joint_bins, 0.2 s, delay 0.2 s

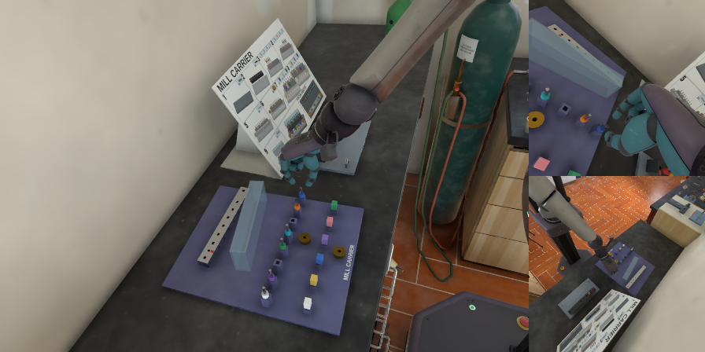R joints 24 42 34 109 73 -16 -89, 580 41 90, 0 -1 -100, 100 9 0, 12, tips 15 27 124, 15 66 126, 6 43 74, -10 40 66, -21 39 60. Torso joints 747. Base. Camera 339 593 673, 38 -63 -68, -90 -41 -13

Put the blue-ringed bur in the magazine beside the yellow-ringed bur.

128 128 128 128 129 128 128 33 128 128 128 128 128 128 128 128 128 128 128 128 128 128 128 128 128 128 128
